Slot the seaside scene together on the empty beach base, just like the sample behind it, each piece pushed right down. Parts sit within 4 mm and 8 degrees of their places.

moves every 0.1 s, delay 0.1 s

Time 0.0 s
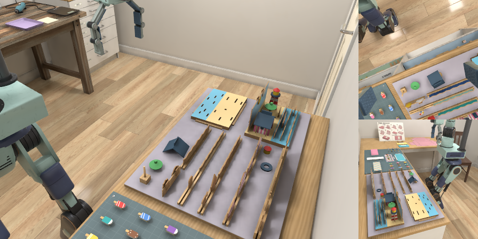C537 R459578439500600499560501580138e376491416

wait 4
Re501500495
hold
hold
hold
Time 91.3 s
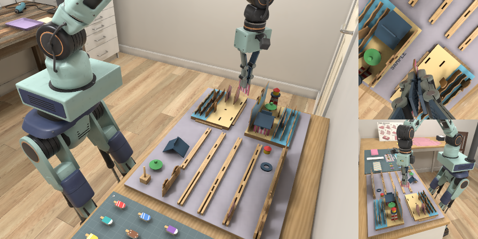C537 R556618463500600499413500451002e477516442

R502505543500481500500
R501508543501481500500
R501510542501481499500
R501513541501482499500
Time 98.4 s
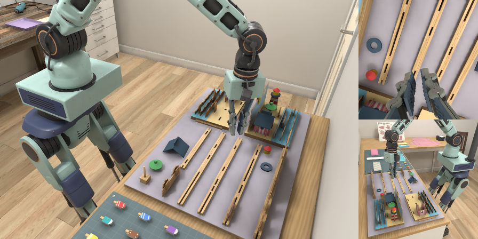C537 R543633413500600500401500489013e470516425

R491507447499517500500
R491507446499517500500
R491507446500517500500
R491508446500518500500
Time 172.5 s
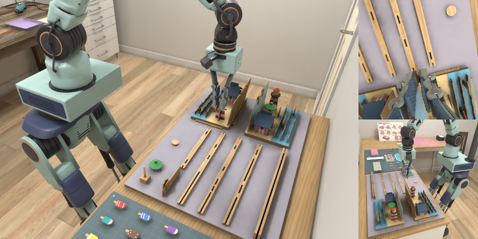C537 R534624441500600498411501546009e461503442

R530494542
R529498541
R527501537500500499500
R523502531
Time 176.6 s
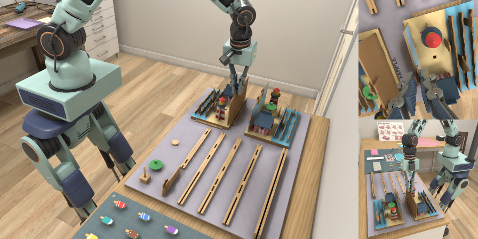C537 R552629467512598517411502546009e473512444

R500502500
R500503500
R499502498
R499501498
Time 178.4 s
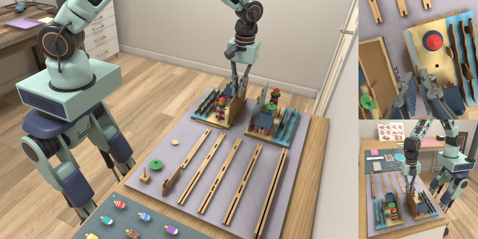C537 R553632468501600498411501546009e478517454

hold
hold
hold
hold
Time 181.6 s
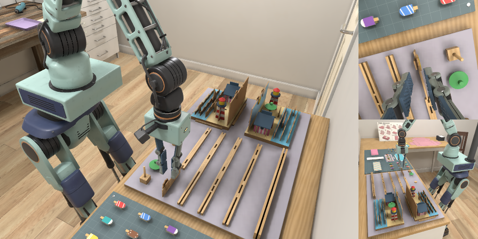C537 R492643382500600500411500546023e448505416

R499517498
R500510500
R500504500
R500501500500500501500
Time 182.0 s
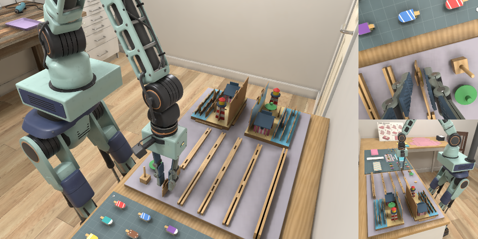C537 R491650380500600500411500546023e451509412

R500500500
hold
R499499500500500500477
hold
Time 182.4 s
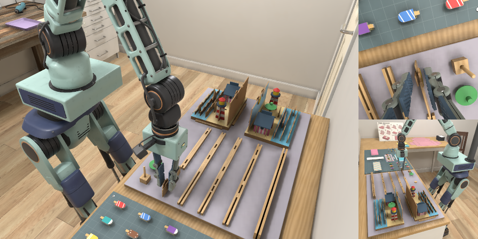C537 R491651380499600500411499546023e452509412

R500500500
hold
hold
hold
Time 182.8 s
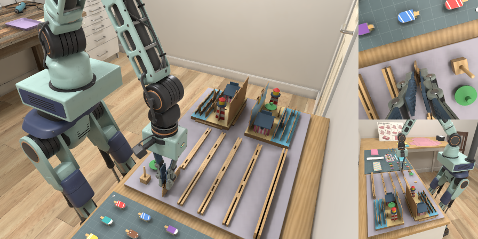C537 R491650380499600500411499546009e451509412

hold
hold
R500497500
R500490500
R501483501
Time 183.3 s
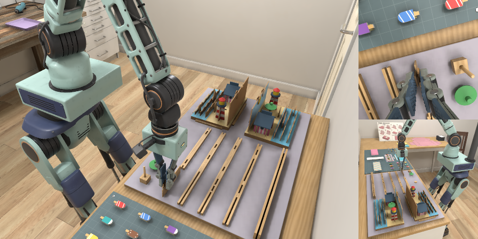C537 R491650380499600500411499546009e451509412

R503480504
R506481509
R512483518
R518483527
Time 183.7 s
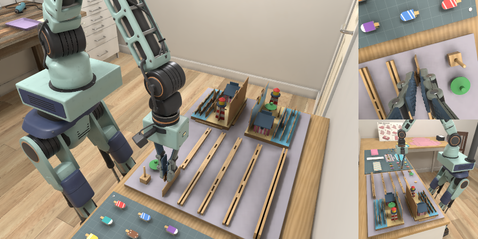C537 R492642381499600500411499546009e448505416

R524485536500500500500
R528486542
R530488545500500499500
R530489545
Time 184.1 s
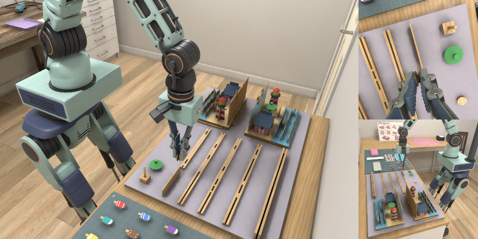C537 R502635396499600499411500546009e449502425

R530489545
R530489545
R530490546
R530490545
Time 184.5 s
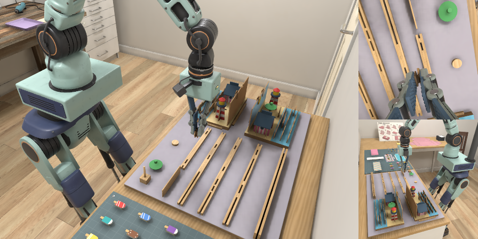C537 R515630416500600499411500546009e453501434

R530489545500500499500
R530489546
R530490545
R530490545
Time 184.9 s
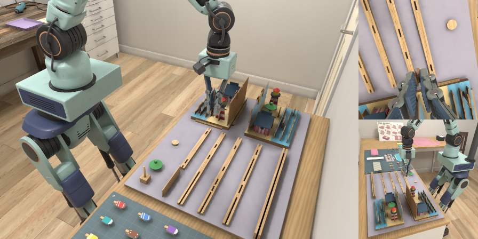C537 R528626435500600498411501546009e459502441

R530490545
R530491546
R531492546
R530494545500500499500
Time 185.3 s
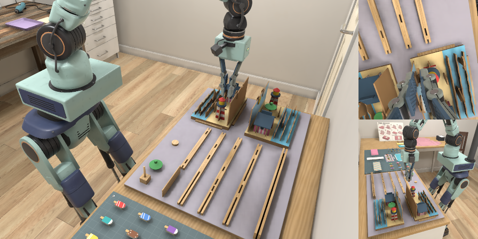C537 R542621455500600498411501546009e466506448

R530498544
R527502540
R523505534
R517507526
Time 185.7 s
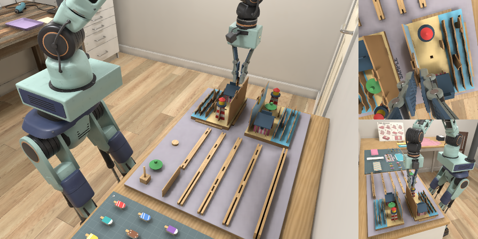C537 R554620474500600498411501546009e476514456

R510509515
R505508507
R502506502
R500504500500500499500
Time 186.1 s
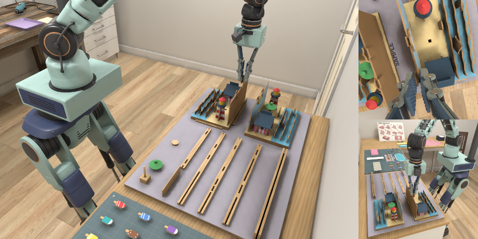C537 R560623481501600498411502546009e481520460

hold
hold
R500500500
hold
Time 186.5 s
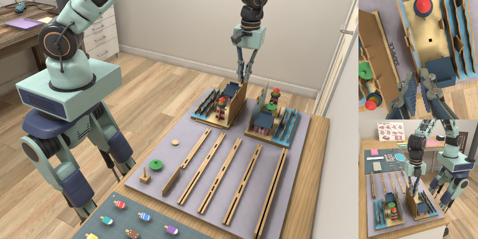C537 R560625481502600498411503546009e481520460

R500501500
R500502500
R500503500
R500503500
R500503500
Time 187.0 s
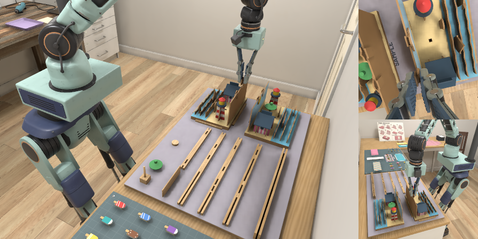C537 R560625481502600498411503546009e481520460

R500503500
R499504500
R499505500
R500505500
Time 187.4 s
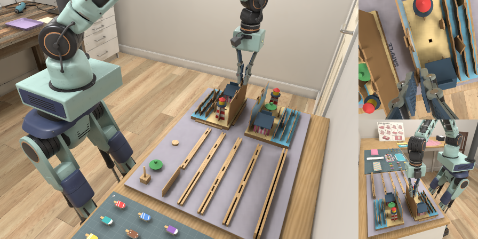C537 R559627482502600498411503546009e482520460

R501505500
R500504500503500499500
R499502499509500496500
R499499497514500493500e487485475
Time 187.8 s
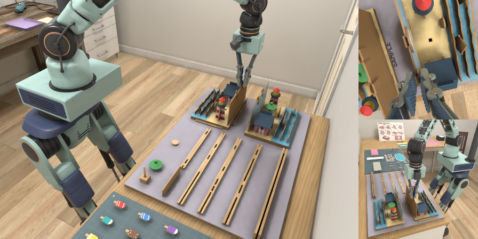C537 R559629482503600501411502546009e482521459

R499499496517500491500
R499500497514500492500
R500502499508500496500
hold
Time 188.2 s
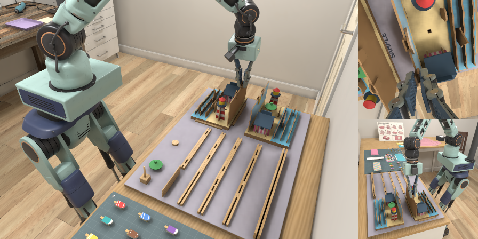C537 R559629480514597522412503547009e477515448

R499502500
R499501498
R499502498
R500503500497500502500
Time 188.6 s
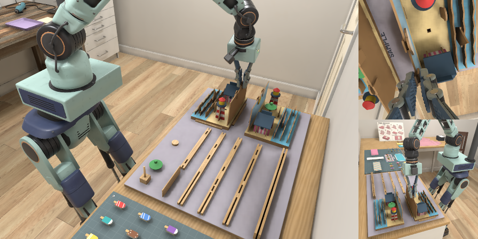C537 R559630480515596523411502546009e477516446

R500503501491500505500
R501504502486500508500
R501505502485500508500
R501505502487500506500
